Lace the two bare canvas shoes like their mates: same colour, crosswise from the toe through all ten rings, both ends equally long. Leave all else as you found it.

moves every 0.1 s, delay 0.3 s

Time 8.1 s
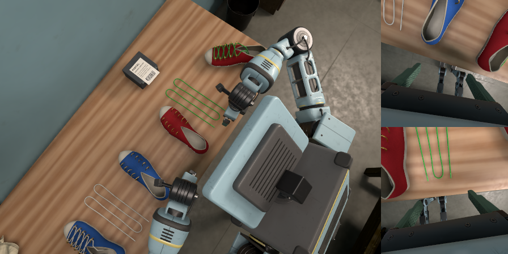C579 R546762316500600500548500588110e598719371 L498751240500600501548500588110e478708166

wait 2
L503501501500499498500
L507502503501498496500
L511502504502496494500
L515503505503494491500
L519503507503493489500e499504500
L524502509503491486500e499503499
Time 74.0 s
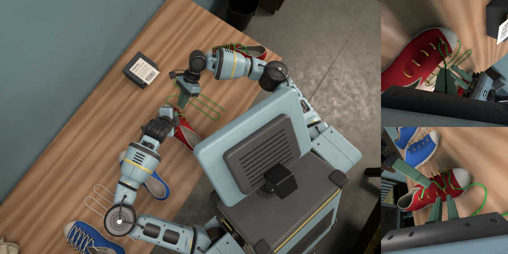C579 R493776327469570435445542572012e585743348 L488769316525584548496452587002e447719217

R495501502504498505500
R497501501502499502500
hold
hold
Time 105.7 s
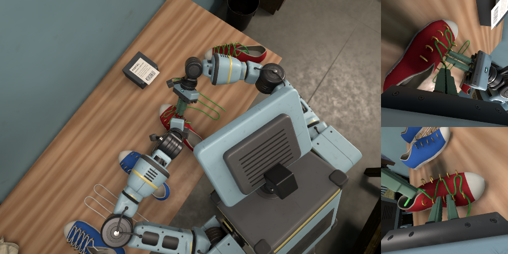C579 R492777318474567431437543565005e582745346 L495765307517580557508441580002e446716210

L496500496501499498500
L491500490502497497500
L482500481503495494500e494507466
L475501474504494492500e494511453
L471503469504494492500e497514448
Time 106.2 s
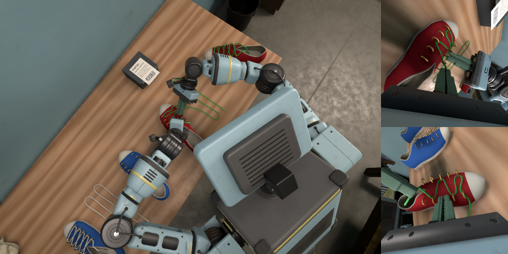C579 R492777318474567431437543565003e582745346 L495765307517580557508441580002e445716208

L470506467503495494500
L472507468502496495500
L476510471502496495500
L486515484502497496500
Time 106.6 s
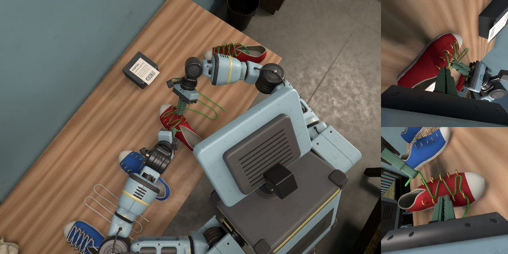C579 R492777318474567431438543565003e582745346 L485766296521574563494436577002e443721190

L497520496501498497500
L502518502
L502511502500499499500
L501504502
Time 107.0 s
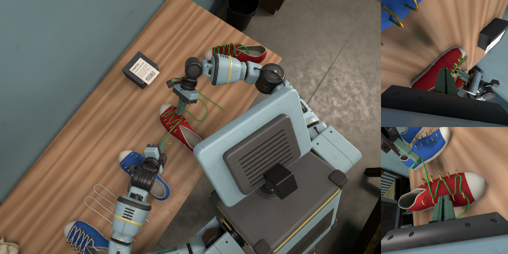C579 R492777318474567431438543565003e582745346 L475771285523570568485434574002e445728172

R500500500500499500510 L500501503501499499500
R500500500500499500509 L499499505
R501499501 L499499506501499499500
R502494505 L499498507501499498500
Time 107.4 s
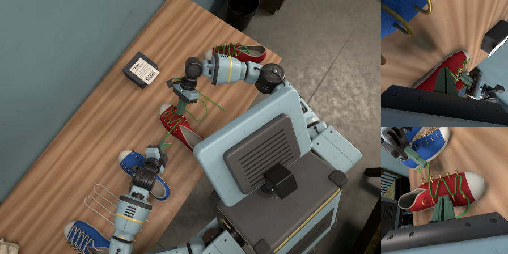C579 R492777318474567431438543565003e582745346 L476776285523569568482434573002e445730173

R504490508501501500514 L499498508501498498500e499497508
R503487501506504500500 L499497509501498498500e499497508
R502486491512506500500 L499498509501498498500e498498506
R501487485515508500500 L498499508501498498500
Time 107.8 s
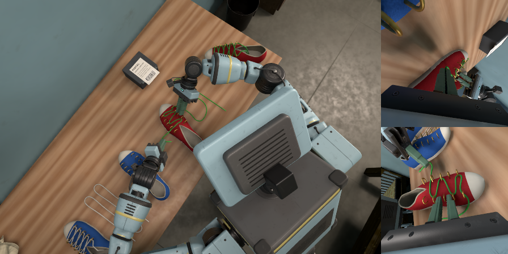C579 R492777319474567430437543565012e582745347 L475776287523568569480434572002e444730175

R501490482516509499500e508473505 L498498508501499498500
R499486481516508500500 L498496509501499497500
R500489481516508500500 L499499508501498497500
R500491481516508500500 L499499508501498498500
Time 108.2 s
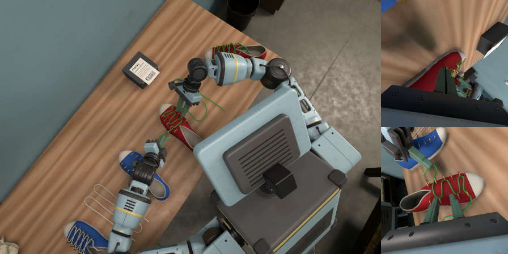C579 R494771317469577444444533576026e586738350 L475775292524566571475433570002e444729178

R499489480515508500500 L500498509501499499500
R500489480515508499500 L502499507501499499500
R500489482515508500500 L504499505
R500490484513507500500 L504499503
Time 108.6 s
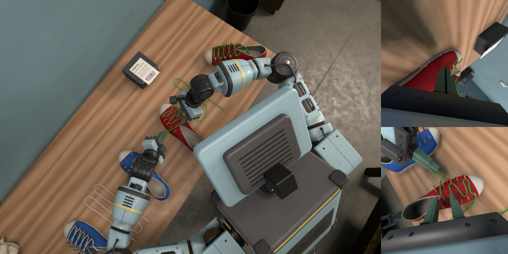C579 R494767310464587466453514587026e586724349 L474774295525564572472433569002e443728181

R500493488510506500500 L504500503
R498499493506504500500 L503500502
R497505496503501500500
R498504499
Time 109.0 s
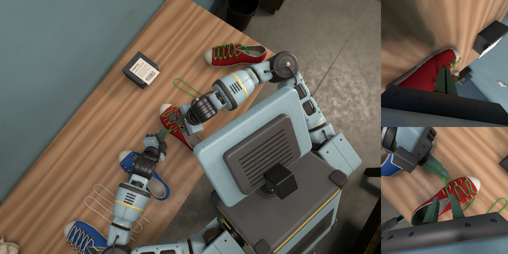C579 R493761301461592494465491593026e580712343 L475773298524563573470433568002e443728183

L500500500
hold
hold
L500500501501502500500
